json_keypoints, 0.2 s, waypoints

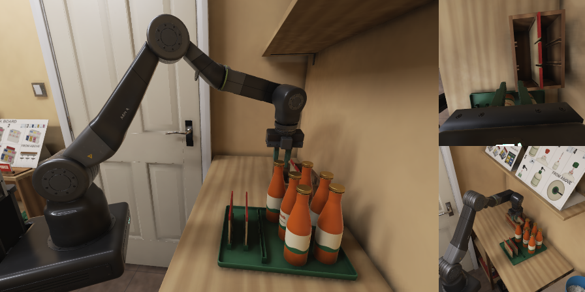R 690 -54 153, 8 16 -98, 91 -42 0, 24. Base. Camera 281 -590 414, 31 90 -29, 94 -33 -1
{"arm": {"points": [680.9, -73.6, 271.2, 670.0, -45.1, 153.0, 710.0, -63.7, 153.1]}, "base": [0.0, 0.0, 0.000]}

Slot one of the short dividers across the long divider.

{"arm": {"points": [632.0, -52.2, 272.9, 615.9, -35.0, 153.2, 655.7, -53.9, 153.2]}}
